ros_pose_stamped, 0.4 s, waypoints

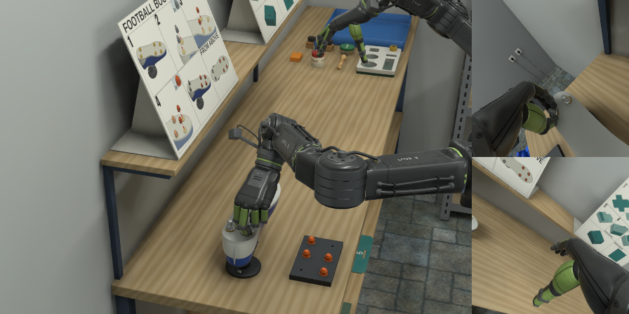R 469 -213 361, 0 0 -100, 100 0 0, 96, tips 15 -12 123, 21 106 124, 4 106 125, -13 107 122, -28 104 102. L 517 300 142, 0 0 -100, -13 -99 0, 14, tips 15 -31 124, 24 -59 125, 6 -60 125, -10 -40 65, -21 -39 59. Base. Camera 21 1531 1074, 34 -80 -49, -92 -39 0
right_pose: {position: {x: 0.4688, y: -0.2134, z: 0.3608}, orientation: {x: -0.707, y: -0.707, z: 0.000, w: 0.001}}
right_gripper: {position: 0.0960}
right_thumb: {thumb_x: 0.0149, thumb_y: -0.0120, thumb_z: 0.1231}
right_index: {index_x: 0.0211, index_y: 0.1056, index_z: 0.1242}
right_middle: {middle_x: 0.0039, middle_y: 0.1063, middle_z: 0.1253}
right_ring: {ring_x: -0.0125, ring_y: 0.1067, ring_z: 0.1216}
right_little: {little_x: -0.0281, little_y: 0.1044, little_z: 0.1022}
left_pose: {position: {x: 0.5174, y: 0.3004, z: 0.1416}, orientation: {x: -0.998, y: 0.063, z: -0.001, w: 0.002}}
left_gripper: {position: 0.0139}
left_thumb: {thumb_x: 0.0153, thumb_y: -0.0309, thumb_z: 0.1240}
left_index: {index_x: 0.0237, index_y: -0.0591, index_z: 0.1253}
left_middle: {middle_x: 0.0063, middle_y: -0.0605, middle_z: 0.1252}
left_ring: {ring_x: -0.0097, ring_y: -0.0400, ring_z: 0.0655}
left_little: {little_x: -0.0212, little_y: -0.0394, little_z: 0.0594}
base: {forward: 0.0000, left: 0.0000, turn_left: 0.000}

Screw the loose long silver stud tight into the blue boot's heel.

right_pose: {position: {x: 0.4687, y: -0.2139, z: 0.3608}, orientation: {x: -0.707, y: -0.707, z: 0.000, w: 0.001}}
left_pose: {position: {x: 0.5172, y: 0.2999, z: 0.1417}, orientation: {x: -0.963, y: 0.270, z: 0.000, w: 0.002}}
left_gripper: {position: 0.0000}
left_thumb: {thumb_x: 0.0158, thumb_y: -0.0444, thumb_z: 0.1205}
left_index: {index_x: 0.0226, index_y: -0.0534, index_z: 0.1230}
left_middle: {middle_x: 0.0059, middle_y: -0.0548, middle_z: 0.1227}
left_ring: {ring_x: -0.0097, ring_y: -0.0400, ring_z: 0.0611}
left_little: {little_x: -0.0207, little_y: -0.0394, little_z: 0.0563}
base: {forward: 0.0001, left: 0.0000, turn_left: 0.000}
